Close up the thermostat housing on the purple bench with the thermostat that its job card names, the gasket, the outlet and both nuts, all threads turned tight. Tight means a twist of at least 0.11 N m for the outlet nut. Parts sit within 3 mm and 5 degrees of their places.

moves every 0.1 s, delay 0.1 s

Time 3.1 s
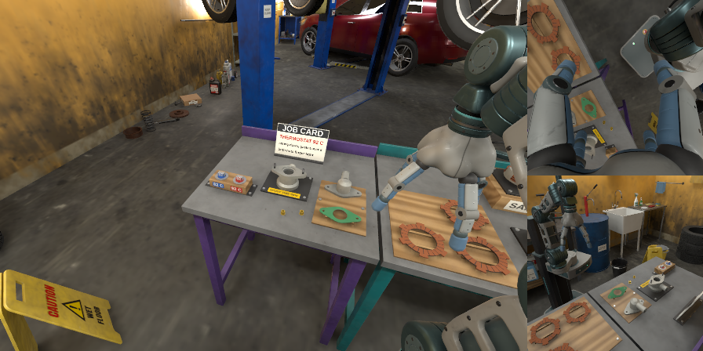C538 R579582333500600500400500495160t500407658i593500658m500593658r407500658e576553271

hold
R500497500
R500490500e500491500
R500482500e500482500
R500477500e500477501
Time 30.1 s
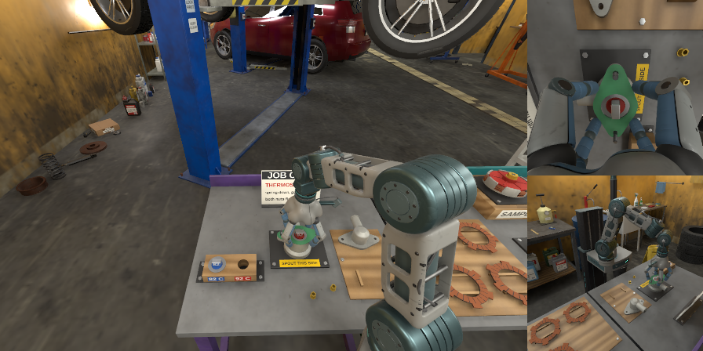C538 R528654372500600500431500428082t500450657i551500657m500551657r450500657e556557313

Ri503500500m500504500
Rm500501500r498500500
R500498500t500505500i495500500m500495500r505500500
R500487500t500505500r505500500
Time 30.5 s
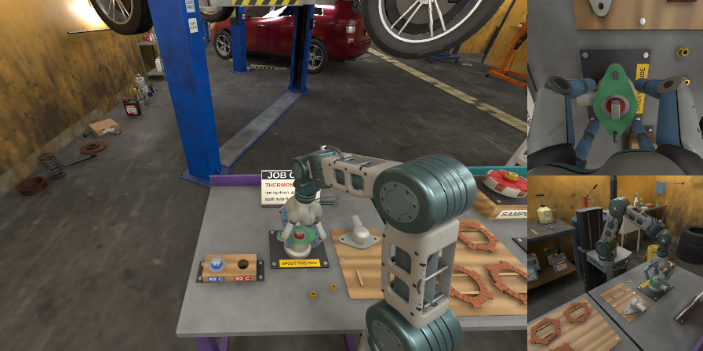C538 R528654372500600500431500428092t500445657i555500657m500556657r445500657e556557313

R503477500t500505500i495500500m500495500r505500500e507499492
R519475502t500505500i495500500m500495500r505500500
R537481505t500502500
R549492507t500509498i486500497m500486497r514500497
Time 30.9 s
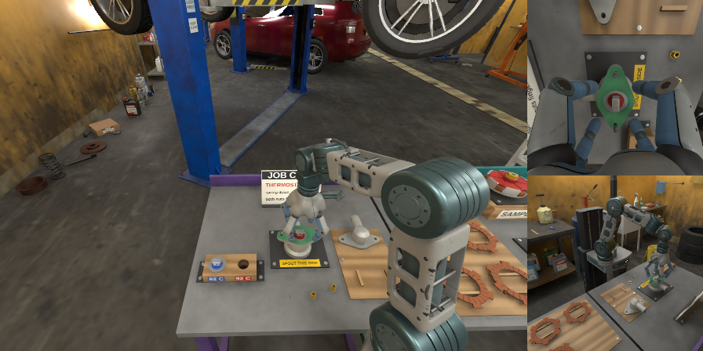C538 R532646372500600501431500428080t500451657i550500657m500550657r450500657e559556310

R554501508t500503500i494500499m500494499r506500499
R556505507t500510498i486500497m500485497r515500497
R555506507t500497501i506500501m500505501r494500501
R552506507i507500502
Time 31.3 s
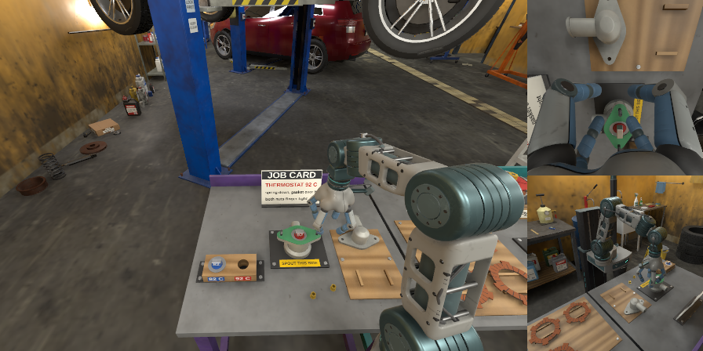C538 R553645375500600500431500428063t500457656i540500656m500540656r460500656e567556308

R550505507
R543504506r496500501
R536504504
R527503503
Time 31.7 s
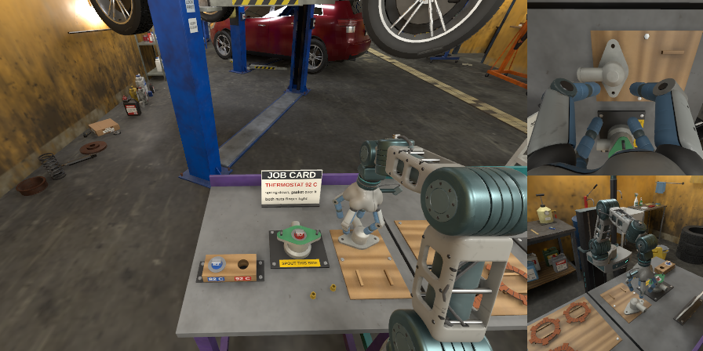C538 R574647378499600500431500428073t500454657i546500658m500546657r454500657e573558310

R519502503
R509501502
R503500500
hold
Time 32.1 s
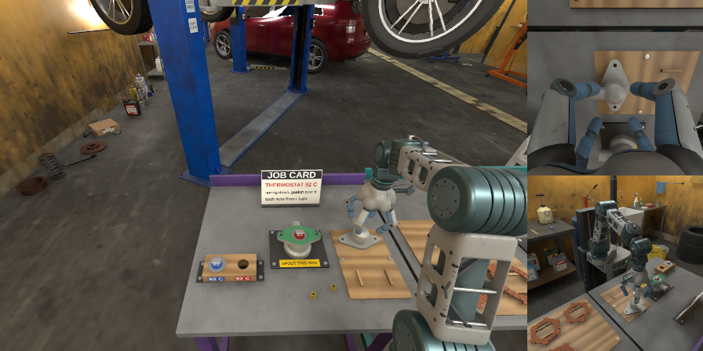C538 R583648379500600500431500428073t500454657i546500658m500546657r453500657e576559311

hold
R500506501
R500513501
R500517500
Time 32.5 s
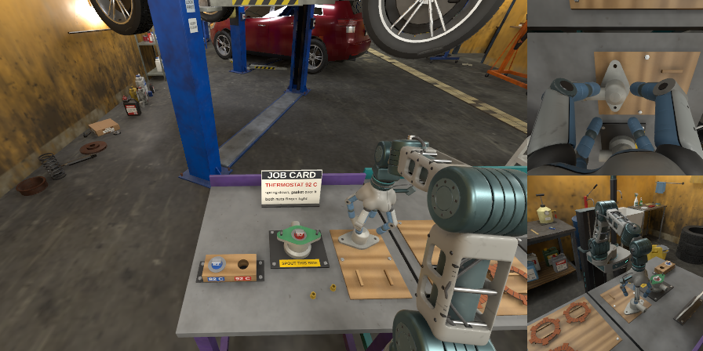C538 R583649379500600500431500428073t500454657i546500658m500546657r453500657e576559311

R500518499t500499500
R500517500
R500516500
R499515500
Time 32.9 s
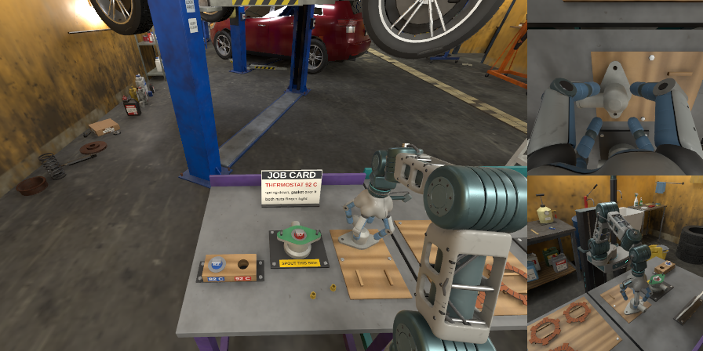C538 R583656379500600500431500428074t500453657i546500658m500546657r453500657e577561314

R499513500
R500512500
R500510500
R500506500
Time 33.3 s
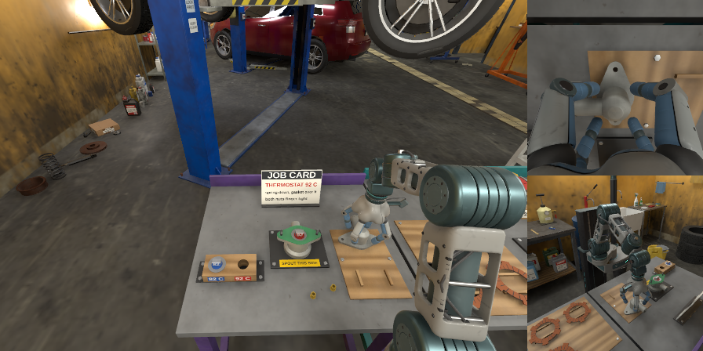C538 R583662379500600500431500428074t500453657i546500658m500546657r453500657e577562316

hold
R500500500
Rt500505500i494500500m500495500r506500500
Rt500511500i488500500m500489500r512500500
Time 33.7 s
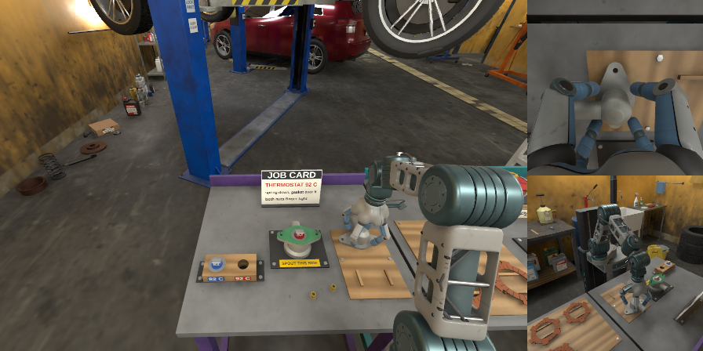C538 R583664379500600500431500428074t500453657i546500658m500546657r453500657e577562317

Rt500511500i488500500m500489500r512500500
Rt500511500i487500500m500489500r512500500
Rt500511500i487500500m500489500r512500500
Rt500510500i500500499m500489500r507500500
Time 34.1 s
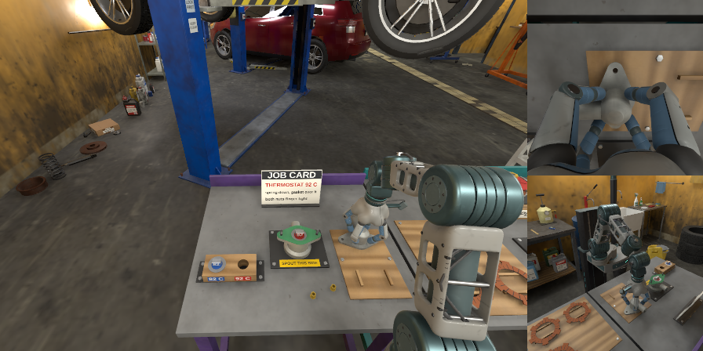C538 R583664379500600500431500428049t500466657i534500658m500534657r466500658e577562317

Rt500505497i488500494m500491496r511500495
Rt500512493i476500488m500479490r522500489
Rt500518490i468500484m500471484r530500484
Rm500472486
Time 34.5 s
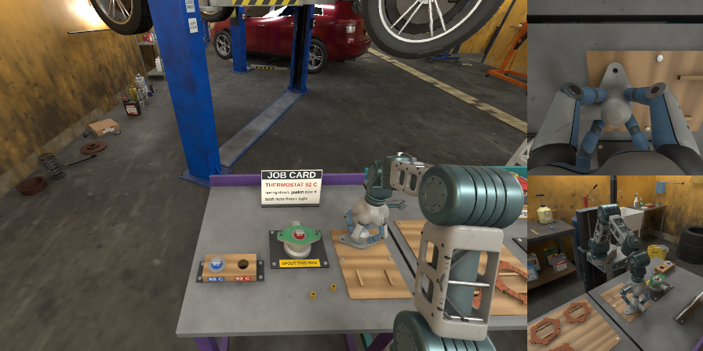C538 R583664379500600500431500428045t500468657i532500657m500532657r468500657e577562317

Rt500517493i470500486
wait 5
R500498500
hold
R500499500
hold
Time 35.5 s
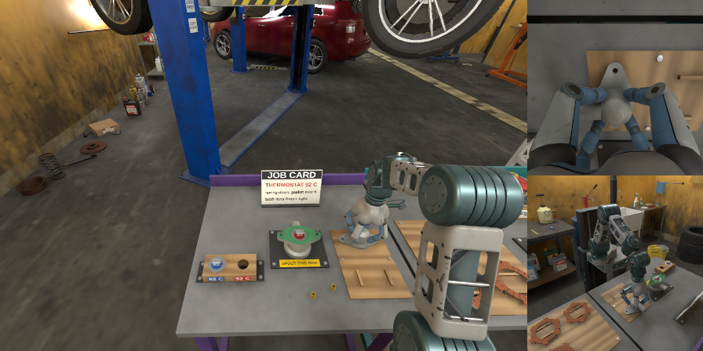C538 R583664379500600500431500428045t500468656i532500657m500532657r468500657e577562317

R500497500
R500486500
R500473500500503500500
R497462499500516500500
R494459498500530500500e497493485
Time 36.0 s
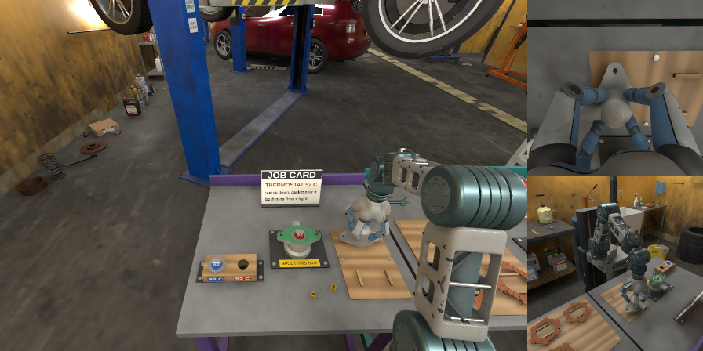C538 R583658379500600500430500429045t500468656i532500657m500532657r468500657e577561314

R486465498500538500500
R480474497500541500500
R475483497499542500500
R474488497499543500500
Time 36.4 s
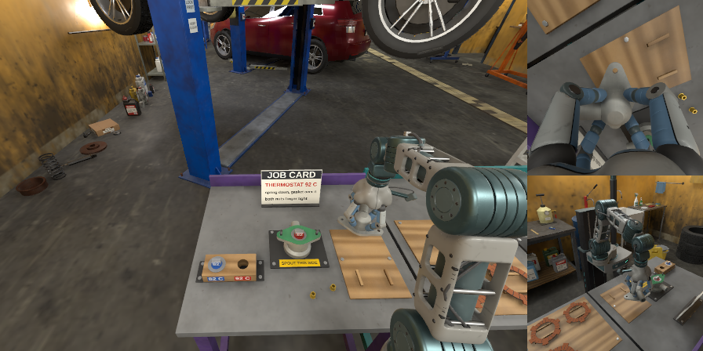C538 R578644378500600501404500472045t500468656i532500657m500532657r468500657e574558309

R475492496500542501500
R475493497500542501500
R475494497500542500500
R475495497500543500500
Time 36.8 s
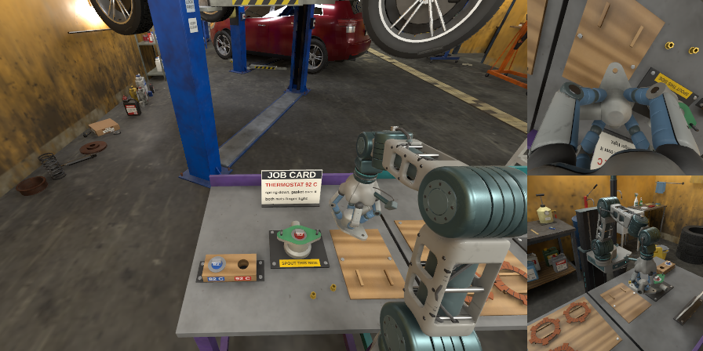C538 R567640377500600500406500533045t500468656i532500657m500532657r468500657e569556307

R475495497500543500500
R476495497500542501500m501472485
R476495496499542501500
R476494496499542500500
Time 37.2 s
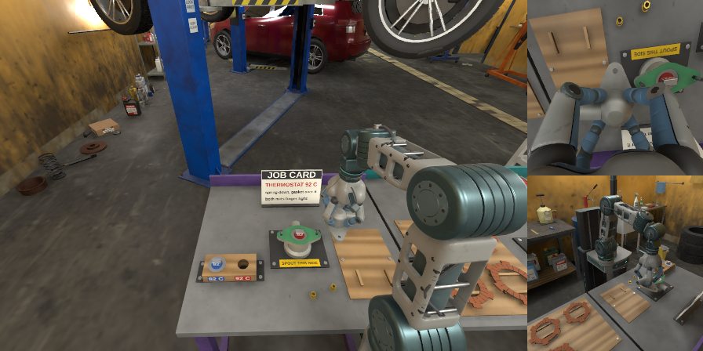C538 R557638375500600501443500582045t500468656i532500657m500532657r468500657e564554306

R475494496500542500500e491499499
R473495497500543500500e492499499
R472494496500543500500
R470494496500542500500
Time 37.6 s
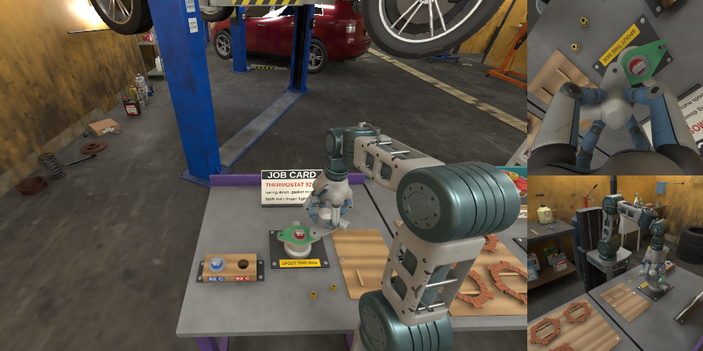C538 R546636374500600500502500600045t500468656i532500657m500532657r468500657e560554305

R469495496500539500500
R470497496500535501500
R476501497500527501500
R484504497500517500500
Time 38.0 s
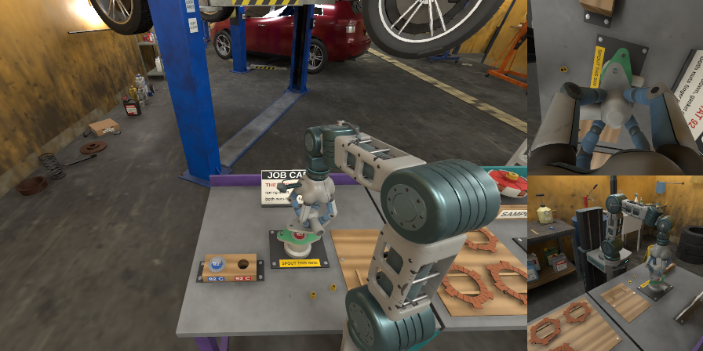C538 R533634372500600500556500583045t500468656i532500657m500532657r468500657e554553305

R492503498500509500500
R497501499
R499500500
hold
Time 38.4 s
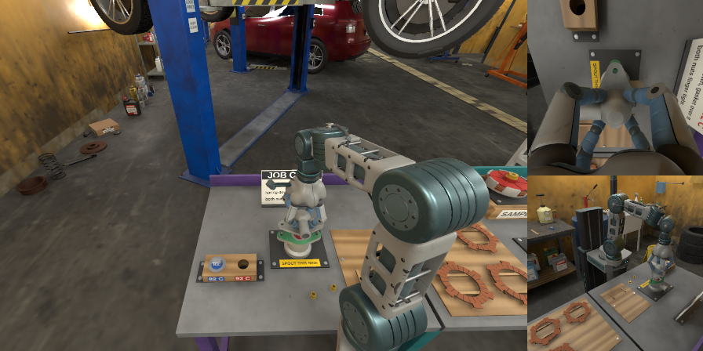C538 R528636371500600500569500572045t500468656i532500657m500532657r468500657e552553305

hold
hold
R501502500
R500505500500501500500
R500508500
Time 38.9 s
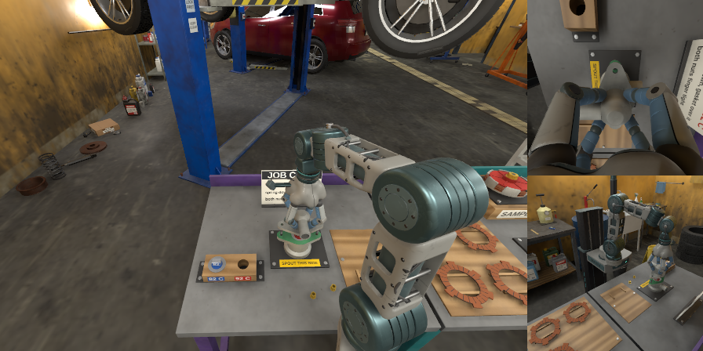C538 R528636372500600500569500572045t500468656i532500657m500532657r468500657e552553306

R500509500
R500510500
R500510499
R500510500
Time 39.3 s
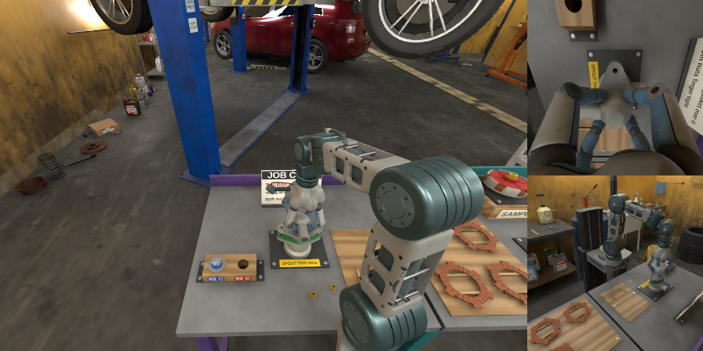C538 R528640372500600500570500572045t500468656i532500657m500532657r468500657e551553307

R500509500
R500508500
R500506499
R500504500
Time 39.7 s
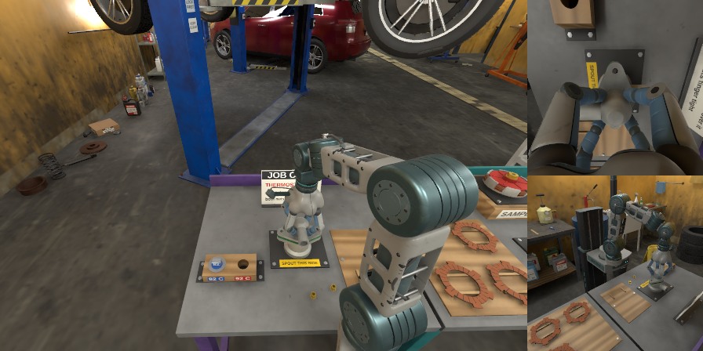C538 R528645372500600500570500572045t500468656i532500657m500532657r468500657e551554308

hold
R501499500t500516494i471500487m501471486r530500485
hold
Rt500512495i478500491m501478490r523500489
R500500500t500504498i492500497m500492497r508500497
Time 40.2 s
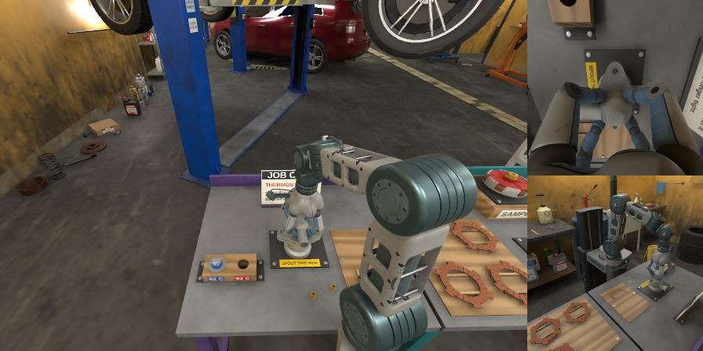C538 R528646372500600500570500572045t500468656i532500657m500532657r468500657e551554308

Rt500499500i501500500m500501500r499500500
Rt500497500i503500500m500503500r497500500
Rt500496500i505500500m500505500r495500500
Rt500491501i509500500m500508500r490500500
Rt500493501i507500500r492500500
Rr495500500
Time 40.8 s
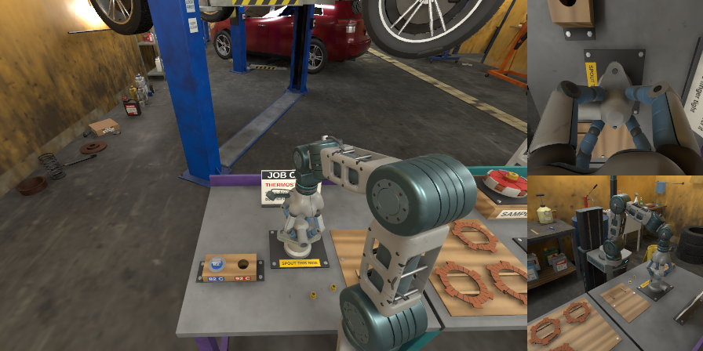C538 R528646372500600500570500572057t500462657i538500657m500538657r462500657e551554309

R500498500r499500500
R500488500
R500475499t500506500i494500500m500495500r506500500
R500462496500498500500t500512500i488500500m500489500r512500500
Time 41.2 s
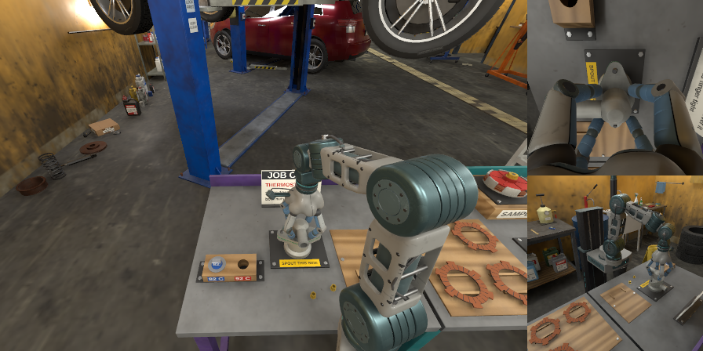C538 R528644372500600500570500572065t500458657i542500657m500542657r457500657e551554308

R501458490500496500500t500511500r512500500
R504471474500495500500t500502499i497500499m500498499r504500499
R507489457499494500500t500508497i487500495m500488496r513500495
R509504449499493500500t500502500i497500499m500498500r503500499e525503458
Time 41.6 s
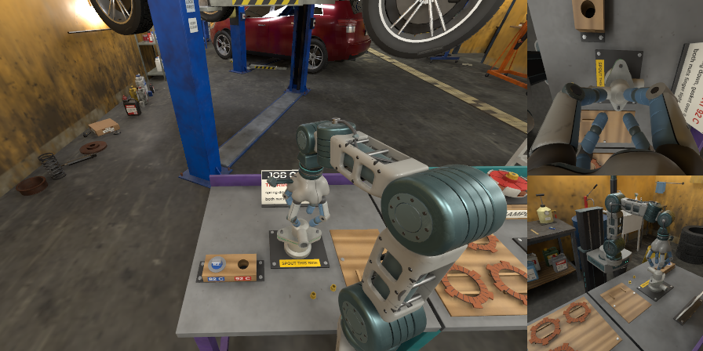C538 R529629366500600501566500575045t500469657i532500657m500533657r468500657e554553299

R509513448499492500500t500509498i487500496m500488497r513500496e528506459
R509519449499492500500t500513495i481500492m500481492r519500492
R508523452499493500500t500500501i501500501m500500501r499500501
R507530460499493500500t500493503i510500505m500508504r489500505e525509477
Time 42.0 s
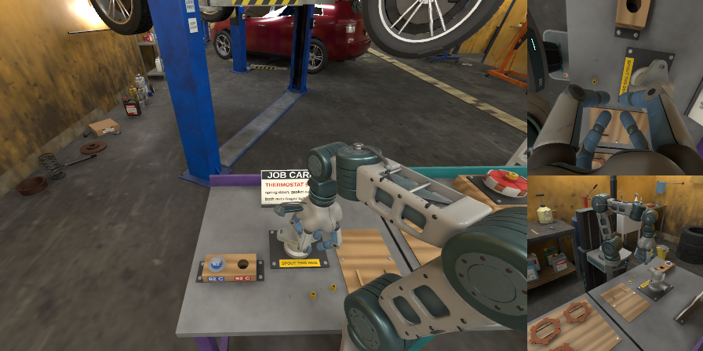C538 R533633345500600501558499582024t500478654i519500653m500521653r481500653e565555281

R505536470499494500500e522502492
R503536481499495500500e514495505
R502533490499497500500i503500501e505490514
R501526496500498500500e499491515
